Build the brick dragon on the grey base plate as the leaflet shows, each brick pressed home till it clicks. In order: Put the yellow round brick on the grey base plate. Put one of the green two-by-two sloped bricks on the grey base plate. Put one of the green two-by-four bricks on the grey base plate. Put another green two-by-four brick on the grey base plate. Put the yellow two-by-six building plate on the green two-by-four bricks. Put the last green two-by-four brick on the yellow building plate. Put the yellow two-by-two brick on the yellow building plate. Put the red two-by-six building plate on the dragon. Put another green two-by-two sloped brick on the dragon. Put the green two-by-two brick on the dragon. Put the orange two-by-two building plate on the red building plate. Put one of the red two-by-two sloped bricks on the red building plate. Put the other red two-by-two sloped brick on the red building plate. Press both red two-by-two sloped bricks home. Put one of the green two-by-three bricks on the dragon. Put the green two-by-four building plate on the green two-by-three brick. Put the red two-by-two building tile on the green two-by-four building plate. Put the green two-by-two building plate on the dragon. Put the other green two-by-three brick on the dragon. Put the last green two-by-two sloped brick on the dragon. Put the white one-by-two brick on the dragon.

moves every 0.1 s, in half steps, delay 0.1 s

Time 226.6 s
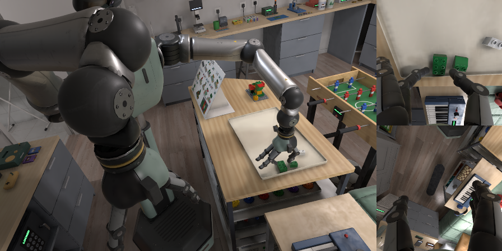C537 R472587308500600500573500569126t500425645i523574647m500574647r477574647e415521359 L571695427500600500600500505039t500530645i523401632m500473647r477401632e552594492

L498498501500500500500
Lr500497498
Li500496496
Lr500496496
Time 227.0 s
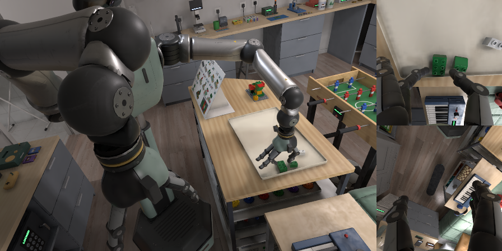C537 R472587308500600500573500569126t500425645i523574647m500574647r477574647e416521359 L571695427500600500600500505040t500530645i523401633m500472647r477400632e552594492

L496506502
L495516503i500496496r500498498
L495518503
L496512502
